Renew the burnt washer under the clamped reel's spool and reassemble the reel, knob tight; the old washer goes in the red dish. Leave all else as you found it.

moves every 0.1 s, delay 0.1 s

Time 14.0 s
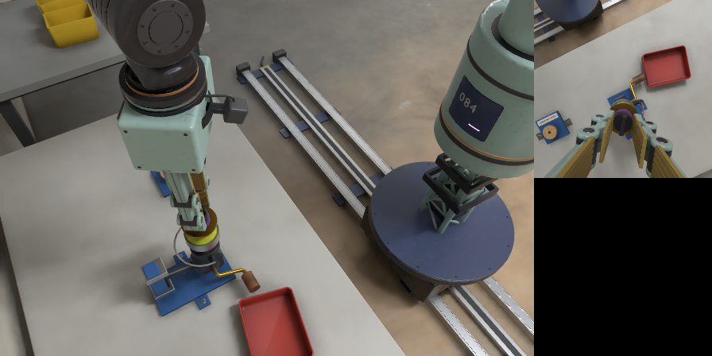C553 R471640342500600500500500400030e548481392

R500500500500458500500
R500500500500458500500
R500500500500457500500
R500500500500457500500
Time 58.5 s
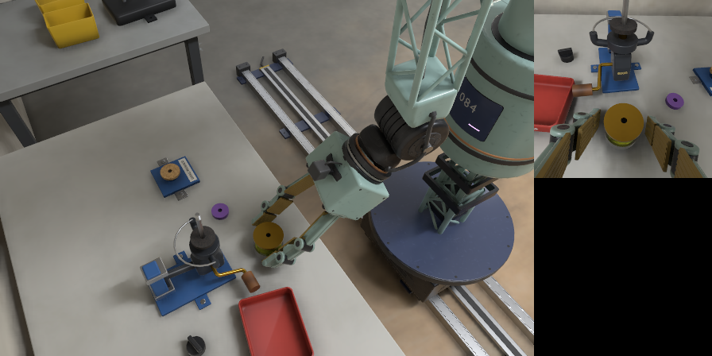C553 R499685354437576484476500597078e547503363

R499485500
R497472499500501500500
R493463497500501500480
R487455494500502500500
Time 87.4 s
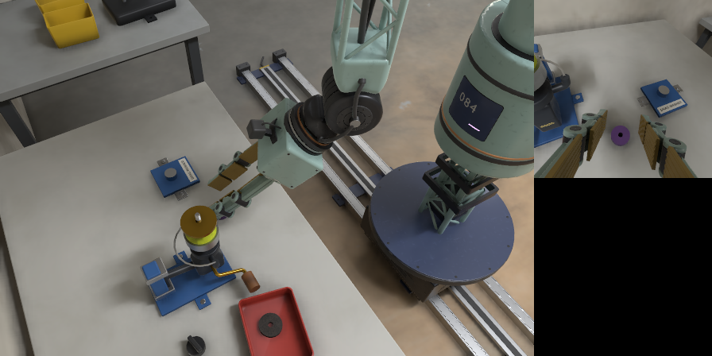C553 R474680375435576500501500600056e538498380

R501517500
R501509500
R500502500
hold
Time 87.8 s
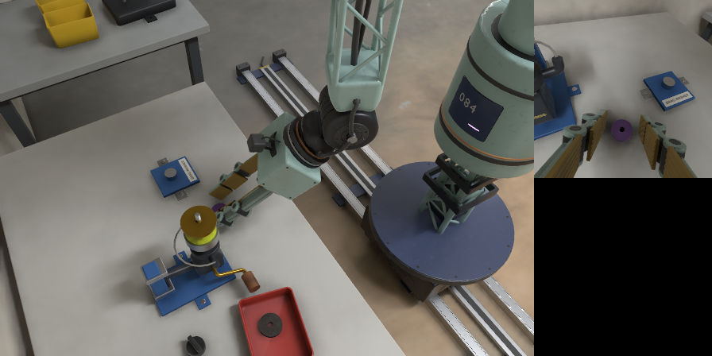C553 R474687375434575500501500600056e534505377

hold
R501500500500500500460
R500500500500500500460
R500500500500500500460
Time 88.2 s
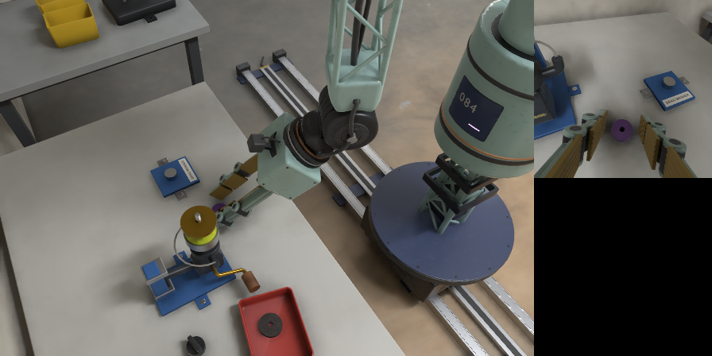C553 R474687375435576500501500600054e534505377

R500500500500500500460
R500500500500500500490
R500500500500500500490
R500499500500500500490
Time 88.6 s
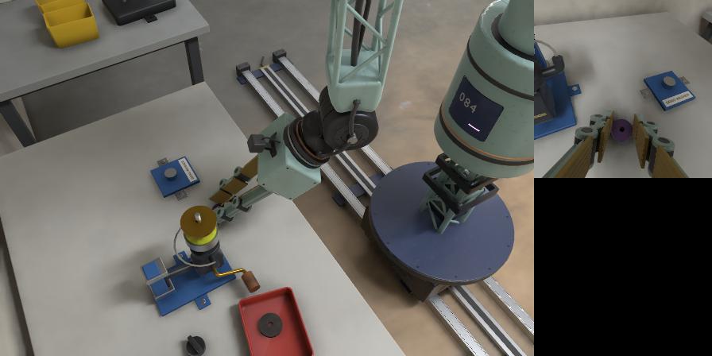C553 R474687375434576500501500600034e534505377

R500493500
R500486500
R500481500
R500482500
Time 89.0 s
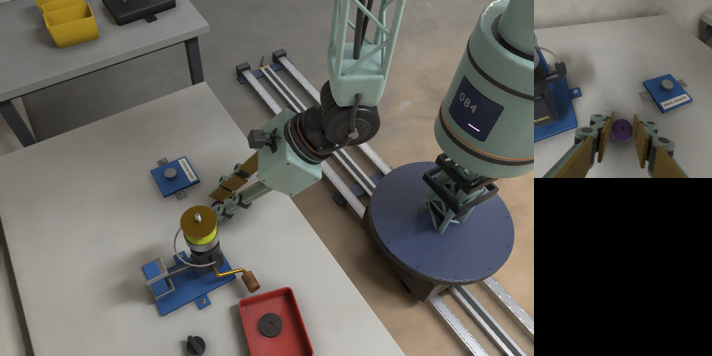C553 R474682375434575500501500600034e536500379

R500489500
hold
hold
hold
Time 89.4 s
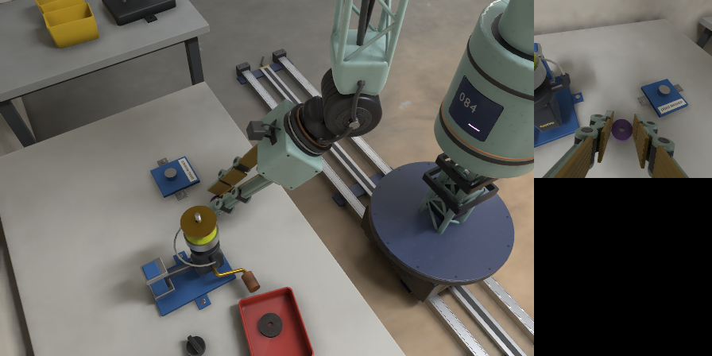C553 R474679375435576500501500600034e538497381

R500494500
R500486500
R500472499500499499500
R500461496500498499500
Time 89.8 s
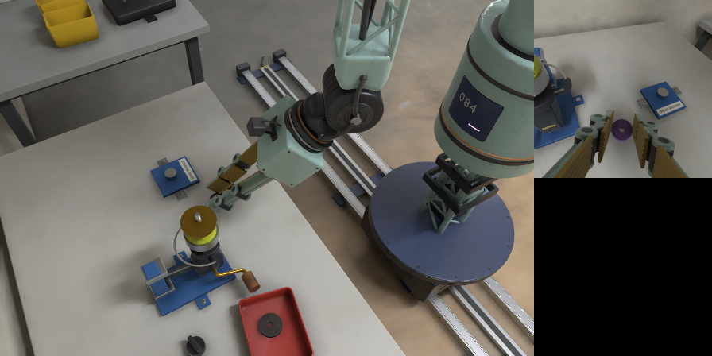C553 R474676375434575500501500600034e540495381

R500453494500497499500
R500449490500496500500
R498450486500496500500
R498451481500496500500
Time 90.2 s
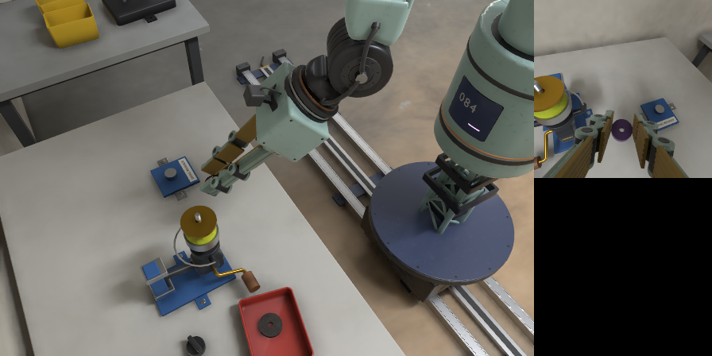C553 R474656372435576497496500600034e552480390

R497454475500496500500
R498456471500496501500
R497461465499497501500
R496468460499497501500
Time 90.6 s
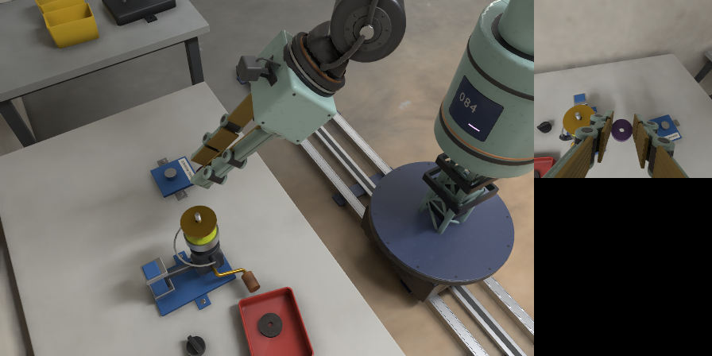C553 R473637361435576494491499600034e566467396

R496481458500497500500
R496492462
R497503473499499501500
R498510485
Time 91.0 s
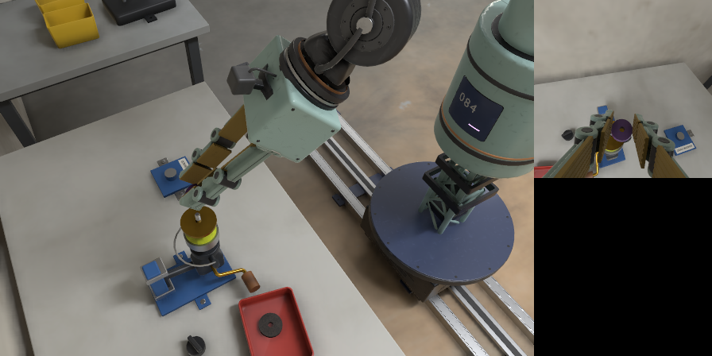C553 R472631344436576493488499599034e572466390

R499514494
R499513498
R500511500
R500510501
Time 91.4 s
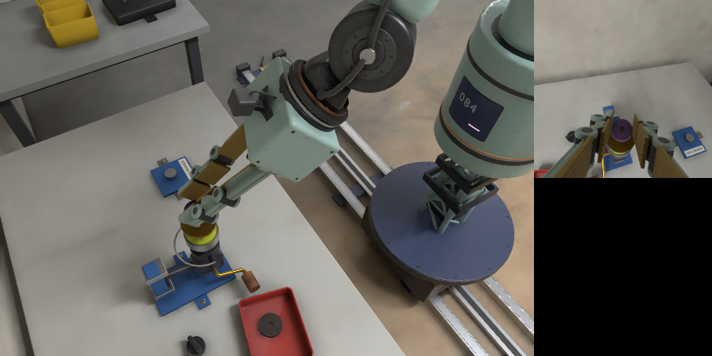C553 R471636342435576492488500599034e570469388

R500506501
hold
hold
R500500500
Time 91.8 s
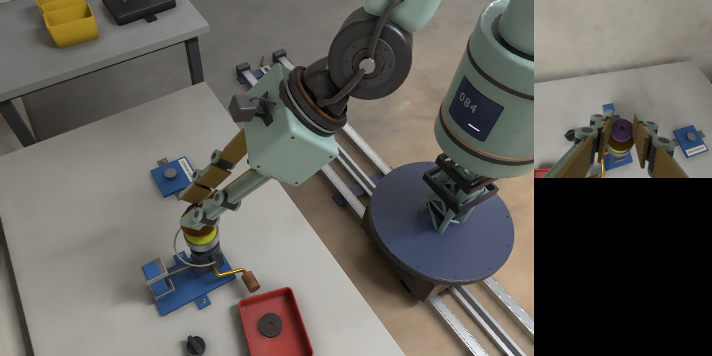C553 R471638343435576492488500599034e568470387

R500501500
R500505500
R500510500
R500511500
R500507500500500500522
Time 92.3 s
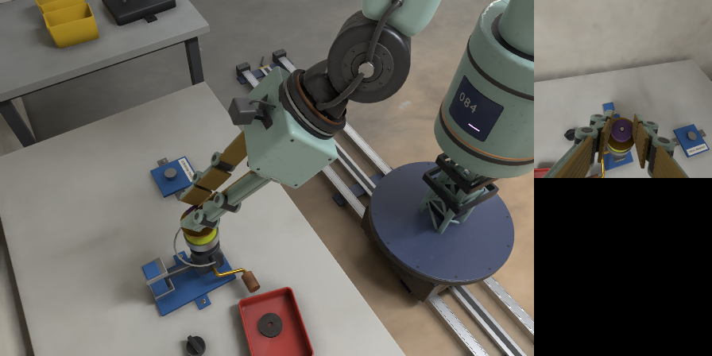C553 R471640343435576492488500599034e567471386

R500503500
hold
hold
hold
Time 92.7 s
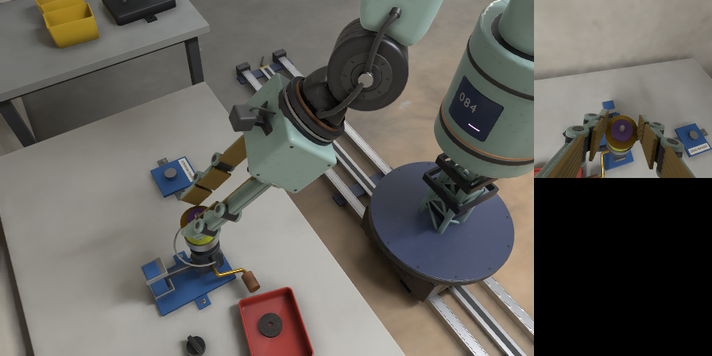C553 R471642343435576492488500599056e566472385

hold
R500493500
R500485499
R500476496502499502500
R499474490504499503500
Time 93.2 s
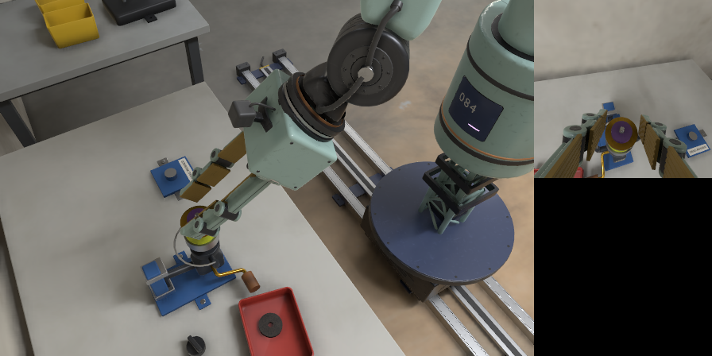C553 R471639342435576492488500599056e568471386

R497481479507499502500
R495494470509499501497
R494509465511499499500
R496516466512499497500
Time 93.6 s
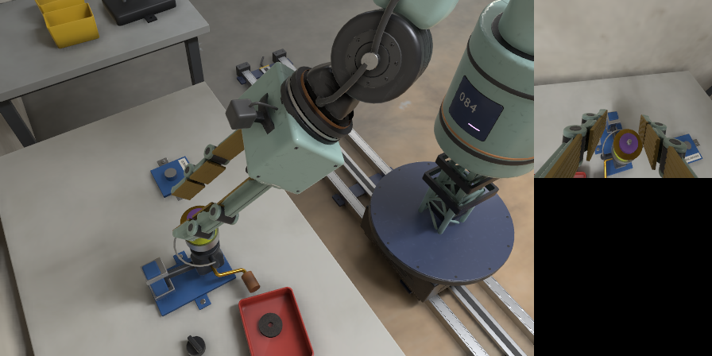C553 R470632335434575497486492599056e572469383

R497519469512499494500
R497522473510499492500
R497524476508499490500
R497526478506499488500
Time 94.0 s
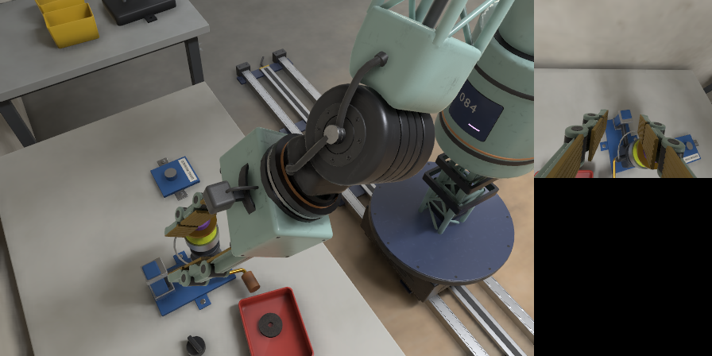C553 R469639322440580510484476596053e569480369

R497528480505498485500
R497529482502497483500
R498530484499497482500
R498531486497497482500
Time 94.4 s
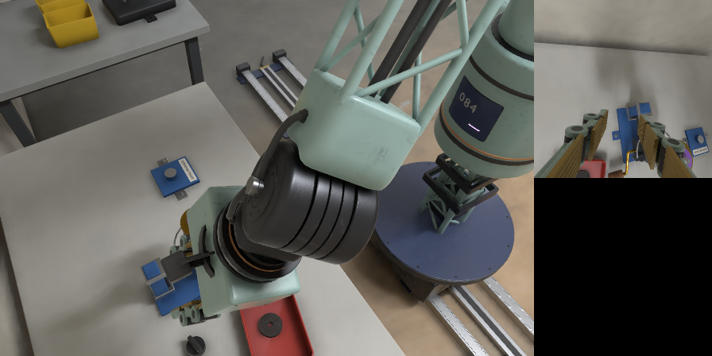C553 R468650314457589516477472593053e560492362

R498532488495496482500
R499533490494495482500
R499534492492496482500
R499535494490496483500
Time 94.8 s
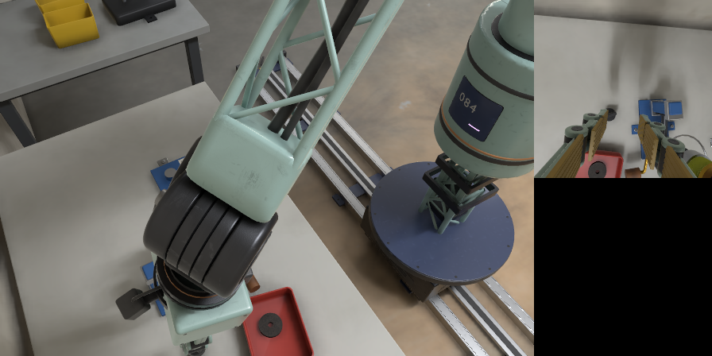C553 R467665307483598511465484592053e545507361

R499529498491497487500
R499520500493498492500
R500510501496499496500
R500504501
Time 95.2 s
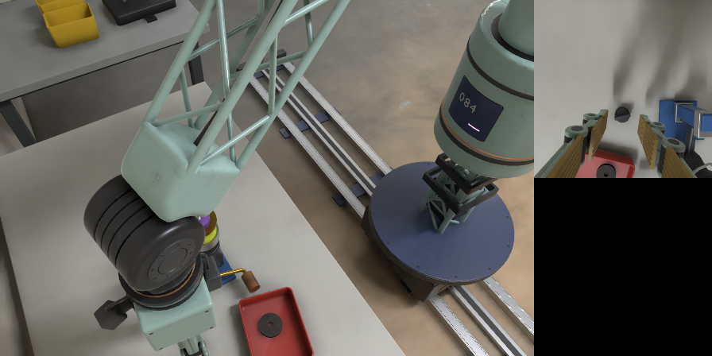C553 R467675306499600502461498592053e537514363

hold
hold
hold
hold
